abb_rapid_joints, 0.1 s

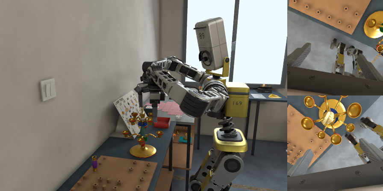R joints 115 -3 -97 74 -64 90 -68, 407 89 333, 0 0 -100, -59 -81 0, 110. L joints 118 73 -93 123 110 -105 62, 328 296 333, 0 0 -100, 18 -98 0, 110. Torso joints 419. Base. Camera 126 1268 674, 25 -94 -24, -97 -25 -1
T_ROB_R: MoveAbsJ [115.1,-3.3,-96.8,74.0,-63.7,89.6,-68.1], vmax, fine, tool0;
T_ROB_R: g_MoveTo 110.0;
T_ROB_L: MoveAbsJ [117.6,73.2,-92.9,122.9,109.7,-105.3,62.4], vmax, fine, tool0;
T_ROB_L: g_MoveTo 110.0;
Set_torso [418.6];
Set_base [0.0,0.0,0.0];

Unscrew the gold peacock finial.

T_ROB_R: MoveAbsJ [114.5,-3.8,-97.2,73.4,-64.0,89.0,-67.2], vmax, fine, tool0;
Set_base [-0.2,0.0,0.0];
